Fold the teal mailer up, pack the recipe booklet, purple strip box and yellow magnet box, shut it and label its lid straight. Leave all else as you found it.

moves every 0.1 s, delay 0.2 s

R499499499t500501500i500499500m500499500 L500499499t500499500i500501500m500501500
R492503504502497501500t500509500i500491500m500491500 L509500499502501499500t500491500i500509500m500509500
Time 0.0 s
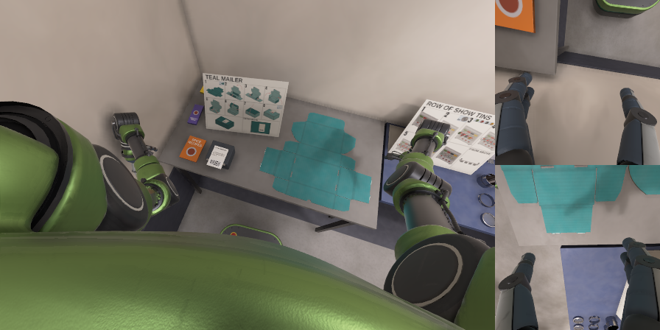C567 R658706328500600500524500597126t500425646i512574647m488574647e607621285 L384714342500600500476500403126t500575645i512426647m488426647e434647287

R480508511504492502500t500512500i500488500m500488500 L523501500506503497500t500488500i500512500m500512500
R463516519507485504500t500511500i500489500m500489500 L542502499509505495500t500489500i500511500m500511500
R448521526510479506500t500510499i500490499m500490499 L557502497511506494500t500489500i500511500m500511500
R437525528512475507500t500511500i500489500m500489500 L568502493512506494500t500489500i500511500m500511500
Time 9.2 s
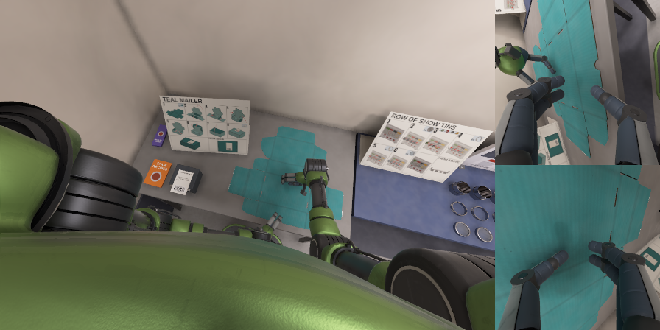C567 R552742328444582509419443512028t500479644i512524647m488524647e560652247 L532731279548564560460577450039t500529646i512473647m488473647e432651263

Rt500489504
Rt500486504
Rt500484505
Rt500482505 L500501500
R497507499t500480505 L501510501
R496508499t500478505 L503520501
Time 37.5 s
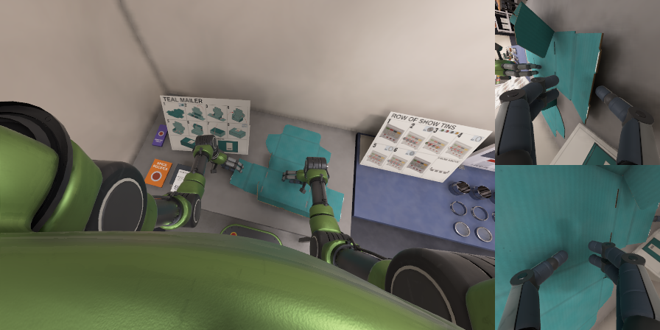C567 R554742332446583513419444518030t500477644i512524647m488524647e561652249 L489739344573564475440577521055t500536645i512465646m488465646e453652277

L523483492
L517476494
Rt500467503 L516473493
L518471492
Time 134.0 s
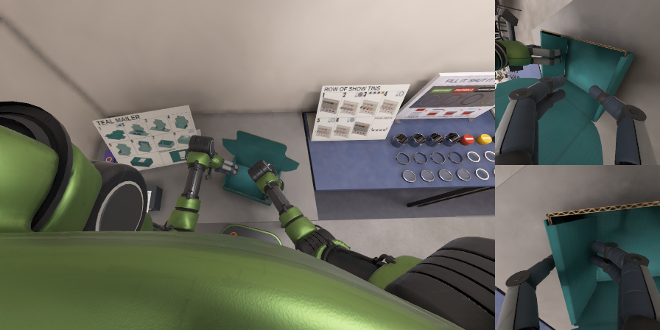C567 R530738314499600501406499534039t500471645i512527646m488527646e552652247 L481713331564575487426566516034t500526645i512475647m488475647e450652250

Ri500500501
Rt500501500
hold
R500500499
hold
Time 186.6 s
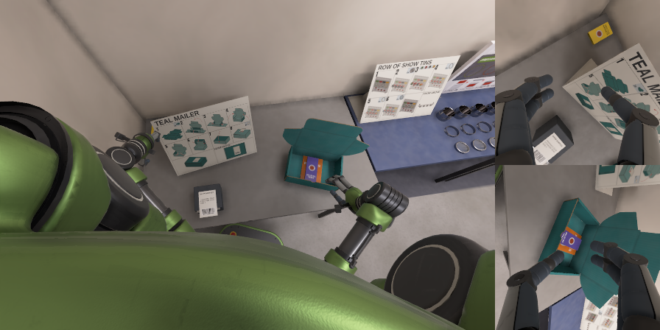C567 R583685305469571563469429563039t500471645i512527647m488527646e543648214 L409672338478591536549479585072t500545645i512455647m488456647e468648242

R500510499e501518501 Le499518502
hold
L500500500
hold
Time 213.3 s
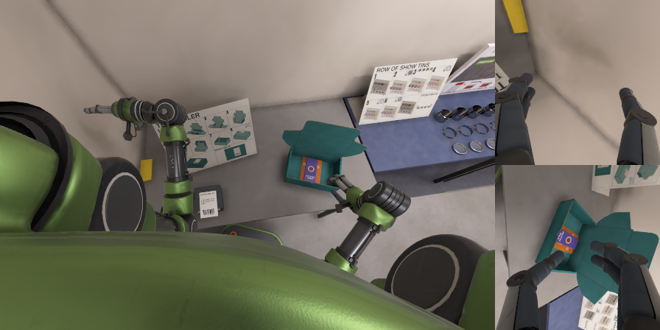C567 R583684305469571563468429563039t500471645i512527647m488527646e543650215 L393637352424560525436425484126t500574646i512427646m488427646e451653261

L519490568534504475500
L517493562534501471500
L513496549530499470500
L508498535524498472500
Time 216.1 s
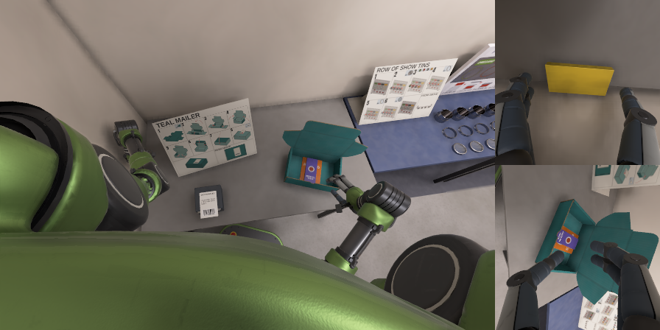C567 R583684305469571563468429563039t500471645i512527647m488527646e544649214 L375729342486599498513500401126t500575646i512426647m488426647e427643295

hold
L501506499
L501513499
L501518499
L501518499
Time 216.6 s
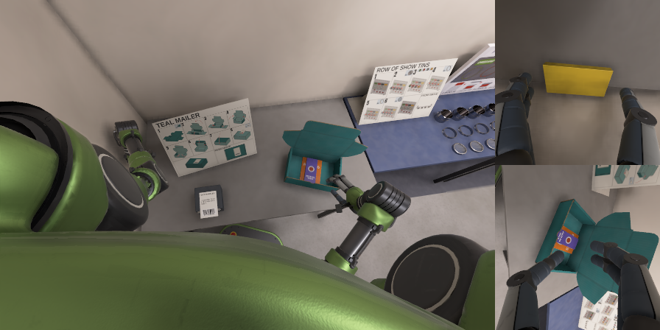C567 R583684305469571563468429563039t500471645i512527647m488527646e544649214 L375730342486599498513500401126t500575646i512426647m488426647e426642296

L500512499
L501506498
hold
hold
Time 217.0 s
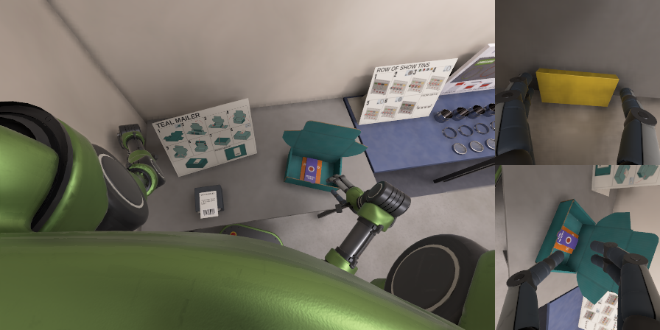C567 R583684305469571563468429563039t500471645i512527647m488527646e544650214 L375736342486599498513499401126t500575646i512426647m488426647e424640299

hold
Lt500496500i500505500m500504500
Lt500488500i500512500m500512500
Lt500488500
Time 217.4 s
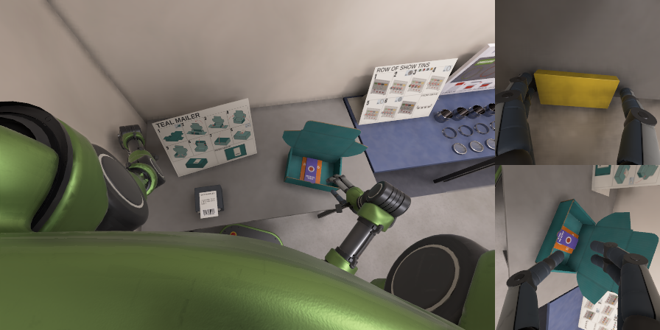C567 R583684305469571563468429563039t500471645i512527647m488527646e544649214 L375737342486599498513500401126t500575646i512426647m488426647e424640299

Lt500489499i500510499m500510499
Lt500499500i500499500m500499500
Lt500493503i500504502m500504502
Lt500487504i500509503m500509503
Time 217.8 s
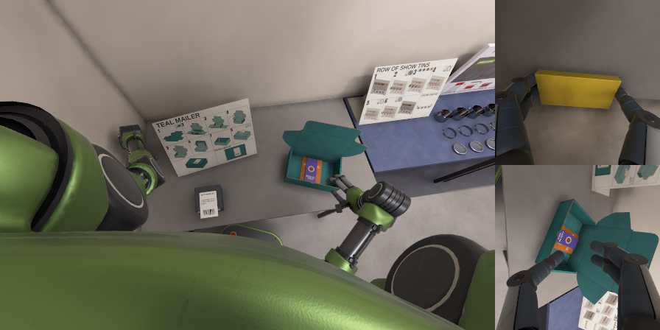C567 R583684305469571563468429564039t500471645i512527647m488527646e544650214 L375737342486599498513500401112t500565645i512436646m488436646e424640299

Lt500485503i500513503m500512503
Lt500485502i500514502m500514502
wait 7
L506499497
L512499494
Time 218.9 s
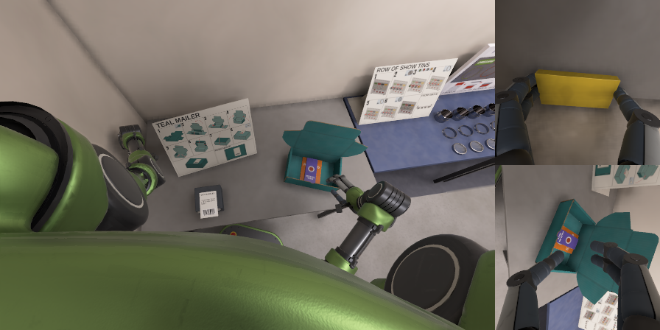C567 R583684305469571563468429563039t500471645i512527647m488527646e544649214 L375737342486599498513500401110t500563646i512436647m488436647e424640299

L516499491
L517498490
L518498488
L518499487
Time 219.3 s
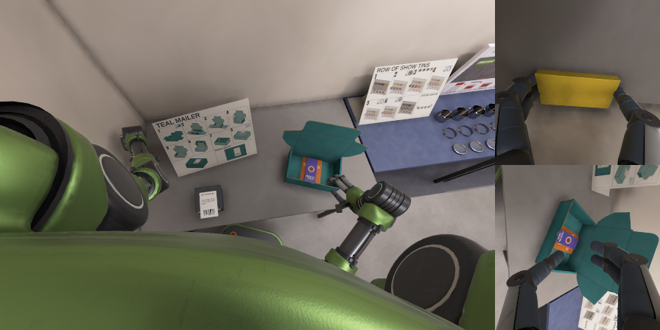C567 R583684305469571563468430564039t500471645i512527647m488527646e544650214 L379737340486599498513500401110t500563646i512436647m488436647e427642296

L518499485
L518499484
L518499484
L517499485
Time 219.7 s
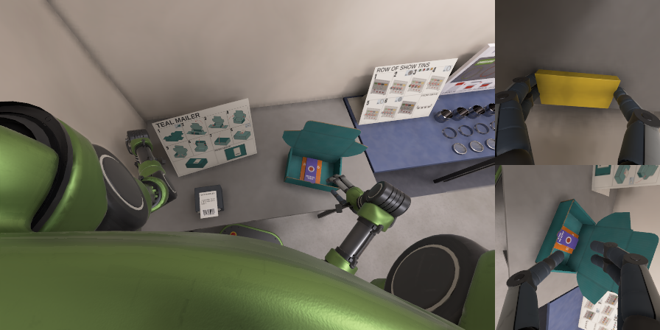C567 R583684305469571563468429564039t500471645i512527647m488527646e544650214 L385736336486599498513500401110t500563646i512436647m488436647e433646289

L511499490
L505499494
hold
hold
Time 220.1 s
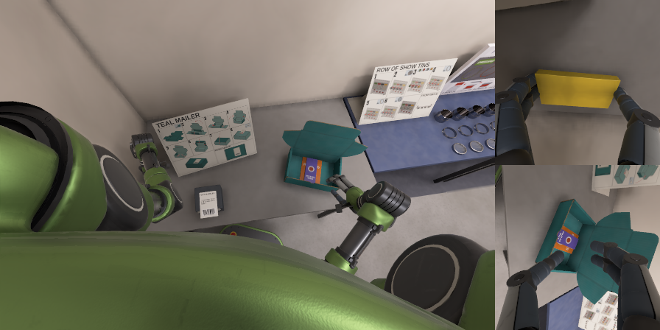C567 R583684305469571563468429563039t500471645i512527647m488527646e543650215 L390736332486599498513500401110t500563646i512436647m488436647e437649283

hold
Lt500493501i500506501m500506501
Lt500501500i500500501m500500501
Lt500501500i500498500m500498500
Lt500502500i500497500m500497500
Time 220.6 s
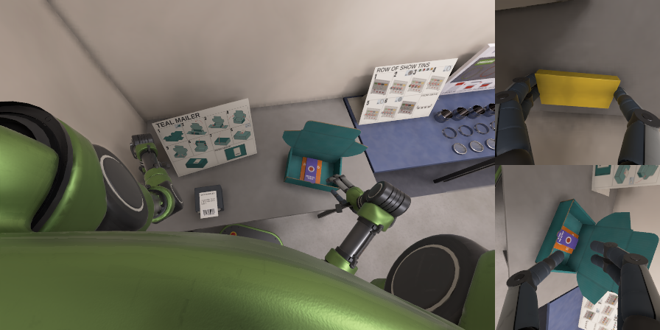C567 R583684305469571563468429564039t500471645i512527647m488527646e544650214 L390736331486599498513500401111t500564646i512436647m488436647e438649282

Lt500503501i500497500m500497500
Lt500507500i500494500m500494500
Lt500507500
hold
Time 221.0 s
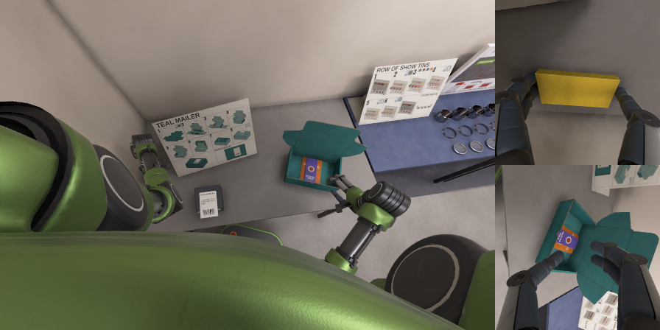C567 R583684305469571563468429563039t500471645i512527647m488527646e544650214 L390736331486599498513500401118t500567646i512432647m488432647e438649282

Li500499500m500499500
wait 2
Lm500500499
L499499499501500498500
L497500498501500494500
L495501497502500491500m500499500
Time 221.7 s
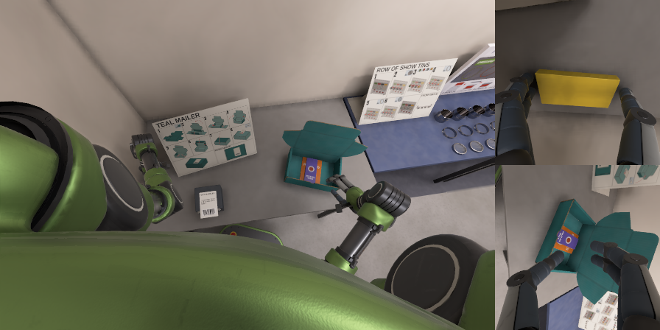C567 R583684305469571563468429563039t500471645i512527647m488527646e544650214 L390736331486599498513500401126t500573646i512428647m488428647e438649282

L494503497501500490500
L496503497501500491500
hold
Lt500500499
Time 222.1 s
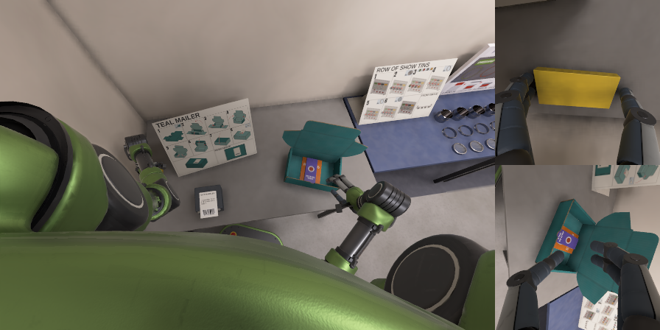C567 R583684305469571563468429563039t500471645i512527647m488527646e544650215 L388737331497600499513500401126t500574646i512427647m488427647e435648284

Li500500499
L500500499
hold
Lt500491500i500508500m500509500
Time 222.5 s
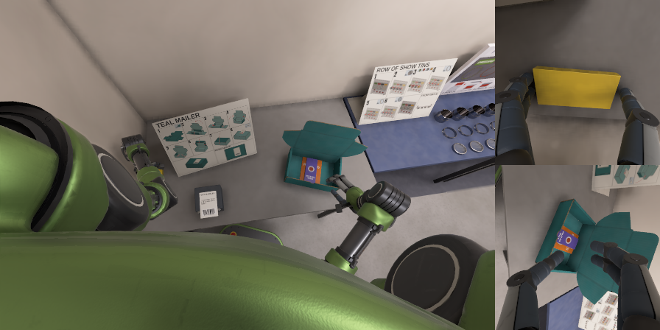C567 R583684305469571563468429563039t500471645i512527647m488527646e543650215 L388737331500600500513500401126t500573645i512427646m488427647e433648285

Lt500487500i500513500m500512500
Lt500487500i500513500m500512500
Lt500495500i500502500m500506500
Lt500496501i500504501m500503501
Lt500490502i500509502m500508502
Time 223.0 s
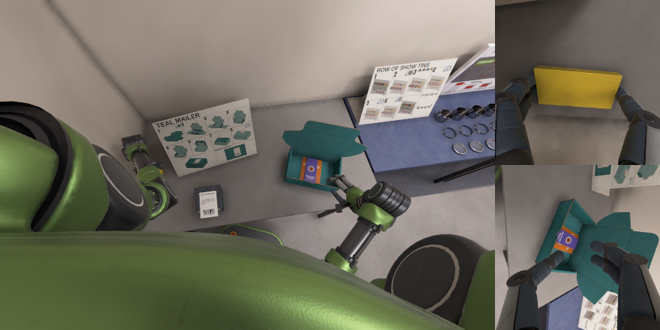C567 R583684305469571563468429563039t500471645i512527647m488527646e544650214 L388737331500600500513500401112t500564645i512436646m488435646e433648285

Lt500483503i500515503m500513503
Lt500482503i500516503m500515503
Lt500481502i500518503m500516503
Lt500482502
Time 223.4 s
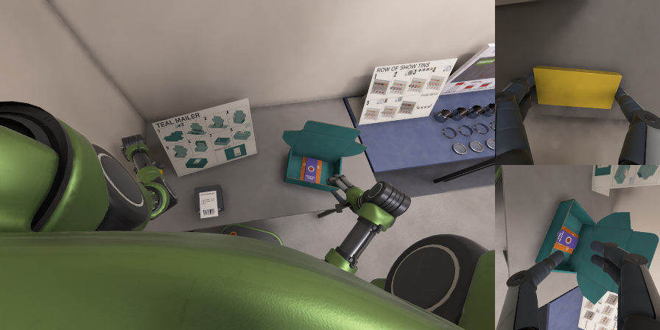C567 R583684305469571563468429563039t500471645i512527647m488527646e544650215 L388737331500600500513500401110t500562645i512435646m488435646e433648285

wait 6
L501494498
L502489497500502500500
L503486495500508500500
L504488493500514500500
L504491491500519500500
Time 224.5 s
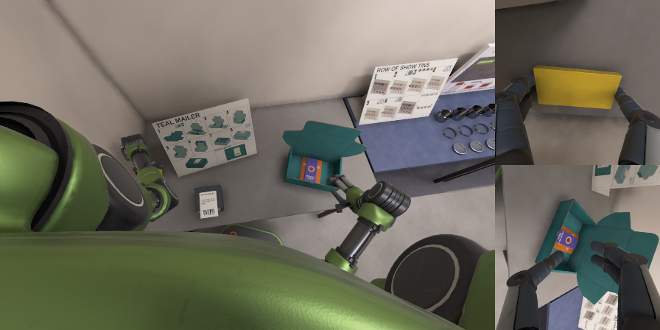C567 R583684305469571563468430564039t500471645i512527647m488527646e544650214 L388735330500600500512500401110t500562645i512436646m488436646e434648284

L505493490500522499500
L505494490500524499500
L506494489500525500500
L508493489500525500500
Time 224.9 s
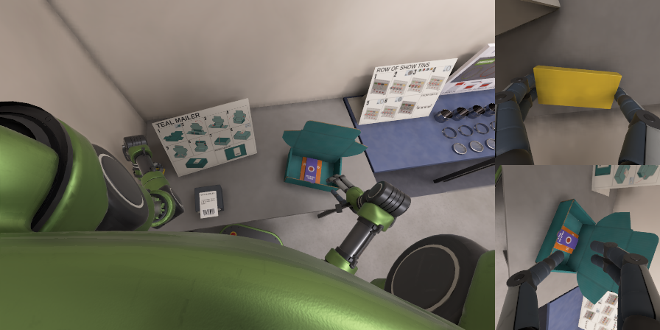C567 R583684305469571563468429563039t500471645i512527647m488527646e544650215 L390733328501600500489500401110t500562645i512436646m488436646e438650279

L511491488500524500500
L517486488500523500500
L524481487500522500500
L531477486500520501500
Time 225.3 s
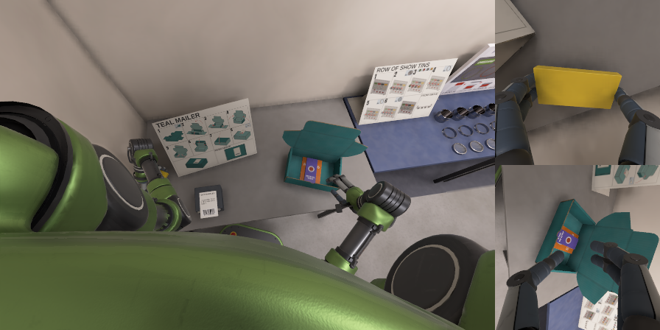C567 R583684305469571563468429564039t500471645i512527647m488527646e544650214 L393730324501600500459500409109t500562645i512436646m488436646e444652272

L534475486501517501500
L537475487501516500500
L538475489500517500500
L539478493500519500500
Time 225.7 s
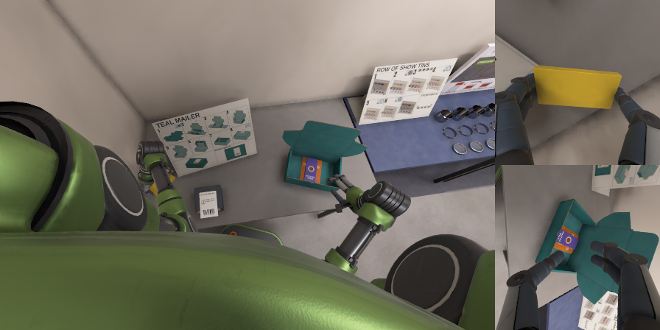C567 R583684305469571563468429563039t500471645i512527647m488527646e543650215 L403722320500600500439500421109t500562645i512436646m488436646e452653260

L539481497500521500500
L535486501500521499500
L532489503500520499500
L532492505500520499500
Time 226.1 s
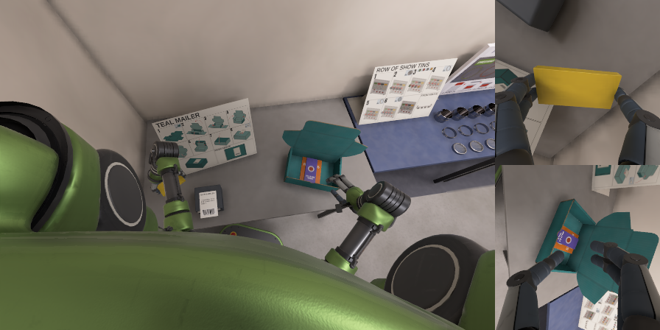C567 R583684305469571563468429563039t500471645i512527647m488527646e543650215 L417715318499600500422499438109t500562645i512436646m488436646e456652248

L535493506500520499500
L540494507501520499500
L545495507501519499500
L548497507502517499500
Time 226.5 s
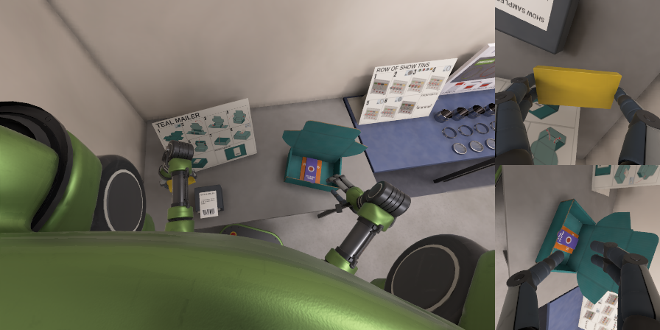C567 R583684305469571563468429563039t500471645i512527647m488527646e543650215 L429712320500600499409499459109t500562645i512436646m488436646e454651242

L548498506502515499500
L548499505502513498500
L548500505501512498500
L549500506501512498500
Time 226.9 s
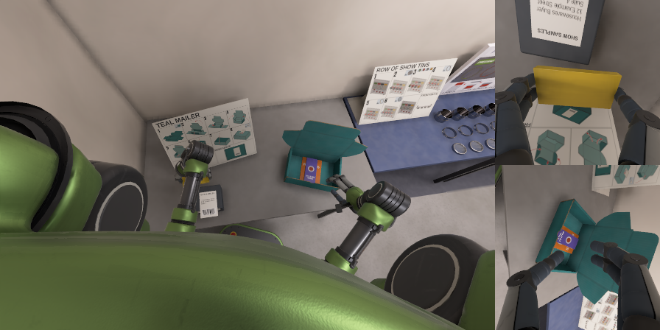C567 R583684305469571563468429563039t500471645i512527647m488527646e543650215 L445711323500600501402500479109t500562645i512436646m488436646e449651241

L548500506501512498500
L545499506502511498500
L540499504502509498500
L526499502501506499500
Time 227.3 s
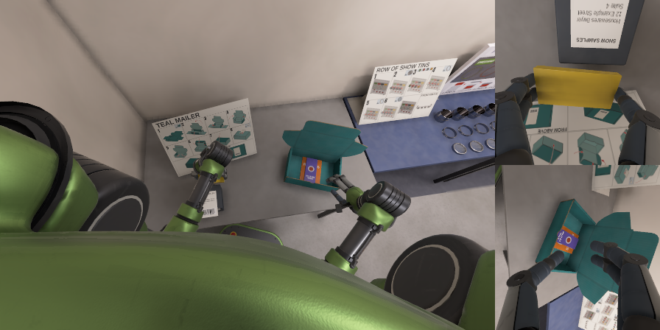C567 R583684305469571563468429563039t500471645i512527647m488527646e543650215 L463711325501600503400502494109t500562645i512436646m488436646e445651245

L513500501500503499500
hold
hold
hold
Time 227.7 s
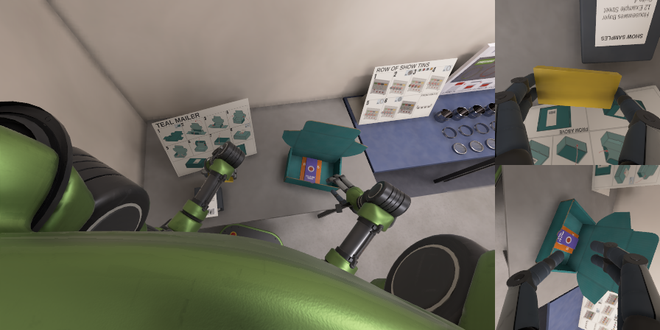C567 R583684305469571563469429563039t500471645i512527647m488527646e543650215 L471711326502600504400502500109t500562645i512436646m488436646e445652249

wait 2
R500497499 L500497499
R500490499e500491500 L500490499e500491499
R500481499e500482500 L499481499e500482499
R500474499e500475500 L499474499e500475499
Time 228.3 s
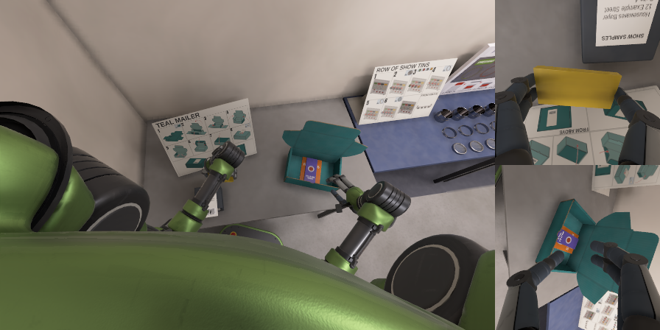C567 R583684305469571563469429563039t500471645i512527647m488527646e543650215 L471711326503600503400503500109t500562645i512436646m488436646e445652249

R499473499e500474500 L499473499e500474500
R499476499e500474500 L500476499e500474500
R500484499e500481500 L500484499e500482500
R500493499
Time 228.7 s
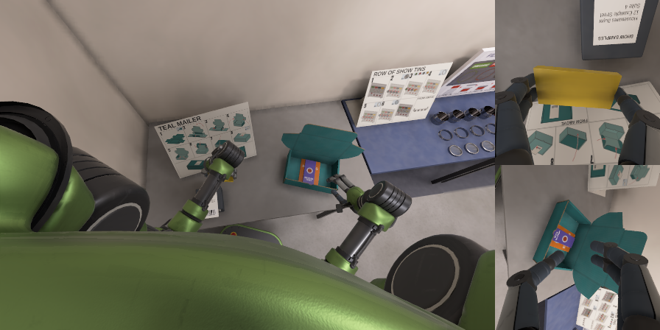C567 R583683305469571563469429563039t500471645i512527647m488527646e543650215 L471710326503600504400503500109t500562645i512436646m488436646e445652249

hold
hold
hold
B500499499
